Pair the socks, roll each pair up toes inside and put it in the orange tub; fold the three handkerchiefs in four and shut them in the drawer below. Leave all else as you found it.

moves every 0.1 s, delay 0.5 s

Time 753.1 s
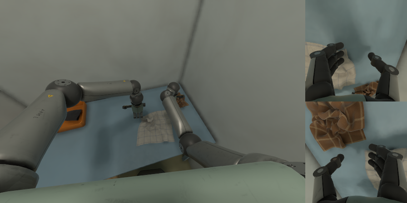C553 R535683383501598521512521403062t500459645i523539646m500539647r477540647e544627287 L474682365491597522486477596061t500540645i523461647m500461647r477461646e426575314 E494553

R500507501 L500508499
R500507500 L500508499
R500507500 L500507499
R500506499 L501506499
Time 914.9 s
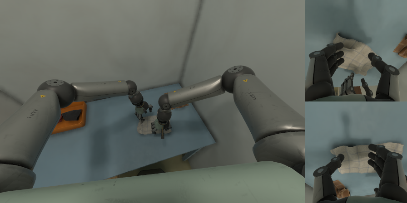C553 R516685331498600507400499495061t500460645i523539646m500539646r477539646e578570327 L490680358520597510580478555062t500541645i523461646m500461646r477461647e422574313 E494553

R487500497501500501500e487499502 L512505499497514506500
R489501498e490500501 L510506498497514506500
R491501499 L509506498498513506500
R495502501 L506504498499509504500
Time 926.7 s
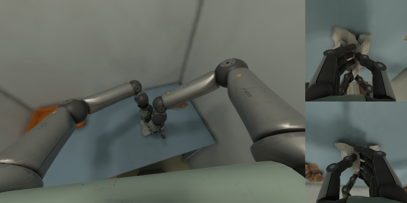C553 R507681331494598517412503452000t500494643i523504644m500512647r477506645e570565329 L496681350516599502587484547001t500506642i523491644m500487646r477493645e426593307 E494553

R501496499501497499500 L497495499501497499500
R504491500501493498500 L492488500501491498500
R504487500501490497500 L490485500501487498500
R503487501502488496500 L491486498501487498500i500501500m500507498
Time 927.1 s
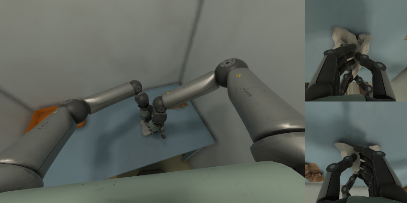C553 R507681331494598517412503452000t500494643i523503644m500512647r477506645e570565329 L496681350516599502587484547001t500506642i523491645m500487646r477493645e427593307 E494553

R502488501502488496500 L492488497501487497500e483495498
R502489501502488496500 L493489496501487497500e483493498
R502490502502488496500 L493489496501487498500t500494498r500503499e486496497
R502490502503488497500 L493489496502487498500
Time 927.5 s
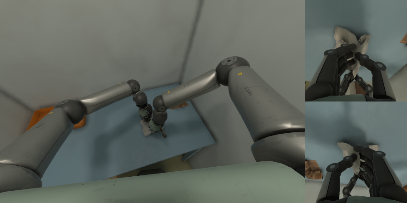C553 R508678331495598517416505446000t500494643i523503644m500512647r477506645e570563329 L494678351518598505582482555001t500506642i523491645m500487646r477493645e423593306 E494553

R501490502503488497500 L493490495502487499500
R501490503503488497500 L494490495502487499500i500501500m500508498
R501490503503488497500e497488500 L495491496502487499500e491492500
R501490504503488497500e497488500 L495491496502487499500e493489502
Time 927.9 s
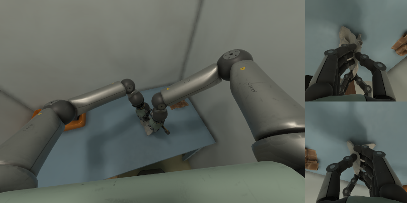C553 R509673333497598520428511432000t500494643i523503644m500512647r477506645e569557330 L492673349520597510569478569001t500506642i523492645m500487647r477493645e416591305 E494553

R501492504503488498500e498490500 L494491496502487499500t500493497i500502499r500504499
R501492504503488498500e498491500 L495492495502487499500m500508497
R500493504503488497500e498494500 L495493495502487499500
R500494505503488497500e499494500 L495494495502487499500i500501500m500509497e496492501
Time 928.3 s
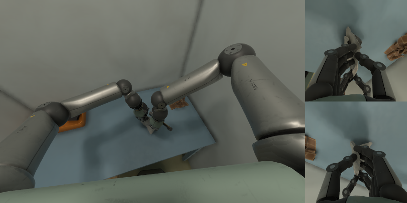C553 R509669334497597523441517421000t500494643i523503644m500512647r477506645e568553330 L489669348520597516556475579001t500506642i523492645m500487647r477493645e411591303 E494553

R500495504503488498500e504498500 L496495495502487499500e497489504
R500496504503488499500e510505499 L497496495502488499500e499492503
R500497504503488499500e512507499 L497497495502488499500e501491504
R499497505504488499500 L497497495502487500500e501493504
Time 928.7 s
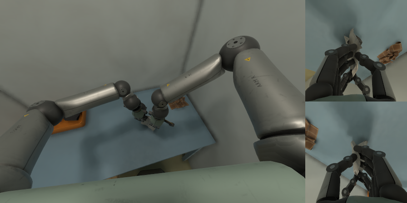C553 R509665337497596527459523412000t500494642i523503644m500512647r477506645e566548330 L487665346517596524536471589000t500506643i523493644m500487647r477493646e407589302 E494553

R499497505504488499500 L497497494502487500500e503495504
R498497505503488500500e508501499 L497497494502488499500e504492505
R497498504503489500500e513508499 L497498495503488499500e505488507
R497498503503490500500e513510499 L498499495502489500500e507485509
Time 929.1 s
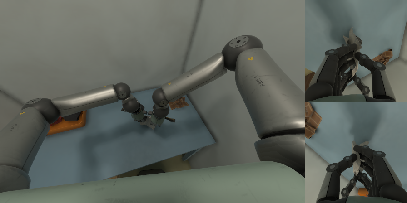C553 R509664339495595530475528407000t500494642i523503644m500512647r477506645e568547330 L485664345514595529520469593000t500506643i523493645m500487647r477493646e406586303 E494553

R499499503503492500500 L499498496501491500500e507487508
R499499502502494500500 L499499497501494500500e505492505
R499499501501496500500 L499499497501496500500
L499499498
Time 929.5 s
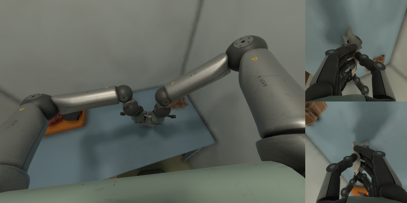C553 R508663342491594533492533406000t500494642i523503644m500512648r477506645e571547330 L484662343509593534501465594000t500505643i523493645m500487647r477493646e406582305 E494553

hold
hold
hold
hold
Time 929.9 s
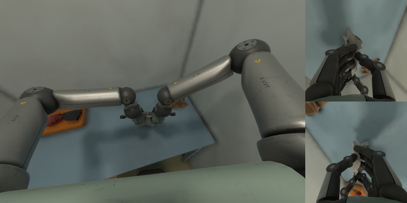C553 R507663343487593535505536407000t500494642i523503644m500512648r477506645e574550329 L482662342505592538489463592000t500505643i523493645m500487647r477494646e408577308 E494553

hold
R501499499
hold
hold
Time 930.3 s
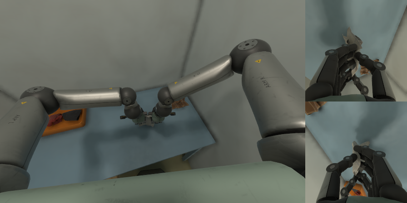C553 R507663343486592535506537407000t500494642i523503644m500512648r477506645e575549329 L482662342504592538487463592000t500505643i523493645m500487647r477494646e409577308 E494553

hold
hold
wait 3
R500500497 L500500497500500499500
R500500495 L500500495
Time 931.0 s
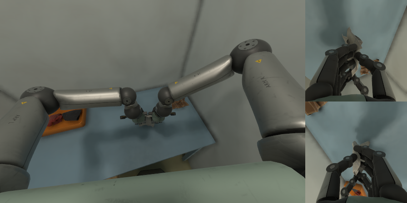C553 R507663344486592535506537407000t500494642i523503644m500512648r477506645e575549329 L482662342504592538487463592000t500505643i523493645m500487647r477494646e409577308 E494553

R500500494500500501500 L500500495500500499500
R500500494 L501500495500500499500
R500500494500500501500 L501500495500500499500
R500500494 L501500495500500499500
R500500494500500501500 L501500495500500499500
R500500495 L500500495500500499500
R500500497500500501500 L500499496
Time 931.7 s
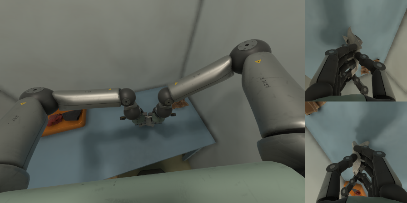C553 R507663342485592535505537407000t500494642i523503644m500512648r477506645e575550329 L483663340505592538487463592000t500505643i523493645m500487647r477494646e408578307 E494553

hold
hold
hold
hold
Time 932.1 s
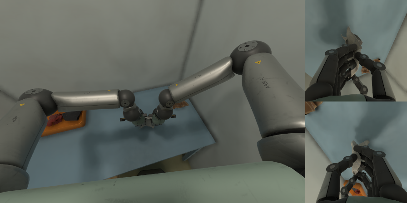C553 R507663340484592535505536407000t500494642i523503644m500512648r477506645e576551329 L483663339507592538486463592000t500505643i523493645m500487647r477494646e407578307 E494553

B498502501
B493506502
L499499498501500499500 B486513505
B479521508
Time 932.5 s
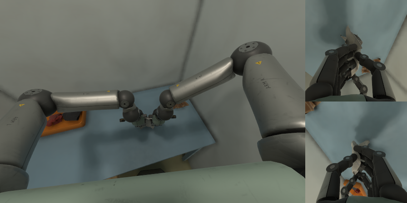C553 R507664340484592535505536407000t500494642i523503644m500512648r477506645e577551329 L483663338507592538486463592000t500505643i523493645m500487647r477494645e407578306 E494553

B472528511
B466533513
L498499498500500500500 B461537514
B457541516
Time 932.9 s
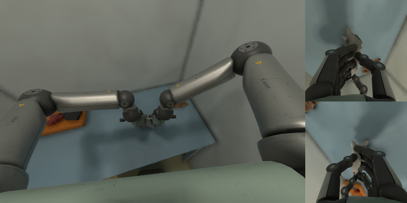C553 R506664339483592535504536407000t500494642i523503644m500512648r477506645e576551328 L483663338507592538486464592000t500505643i523494645m500487647r477494645e406578305 E494553

R501499499501500500500 B454544517
B451546518
B451546518
R499499498 B452546519
